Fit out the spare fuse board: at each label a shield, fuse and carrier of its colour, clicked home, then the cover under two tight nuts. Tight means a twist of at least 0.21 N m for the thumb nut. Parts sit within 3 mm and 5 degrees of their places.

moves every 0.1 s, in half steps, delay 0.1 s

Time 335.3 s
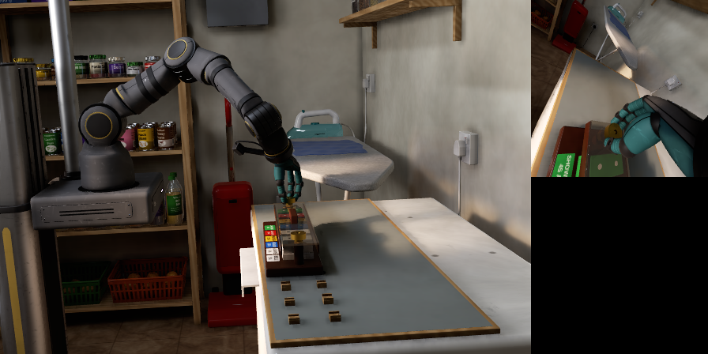C510 R509576601500600500557500582020t513522604i520554605m505555605e451496632

R500498498500528500500t502522493
R500500498500528500500
R500500498500530500500t504524492i498489496m499487495
R502498498500530500500t505526490i498487496m499486494
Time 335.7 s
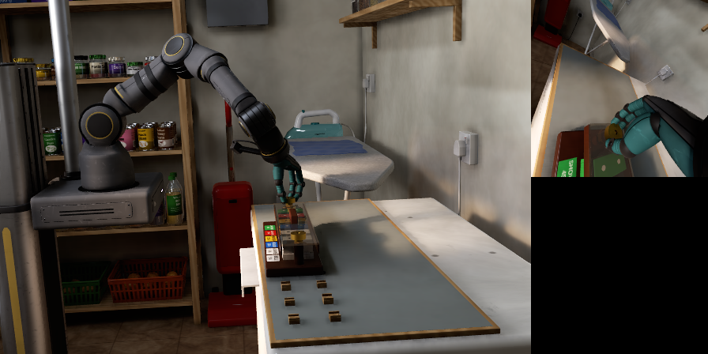C510 R508576601500600500568500573020t510522604i520553605m506555605e450494634

R502498498500530500500t506527490
R502498498500530500500t507527490
R503498496500530500500
R503500496500530500500
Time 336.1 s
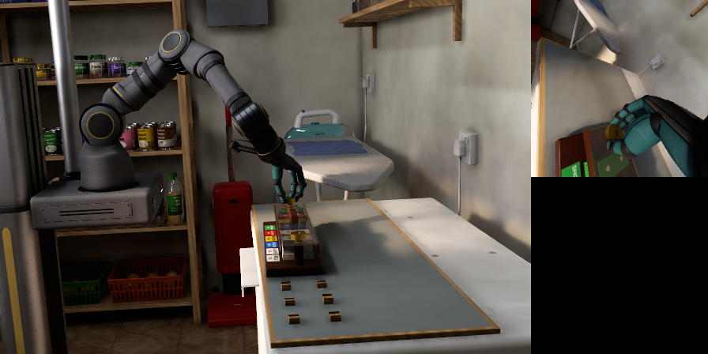C510 R508576601500600500579500561019t508522604i521553605m505555605e448491636

R503500496500526500500t510527489i497488495m499485493
R503498496500520500500
R503498496500516500500
R503498496500514500500t512527489
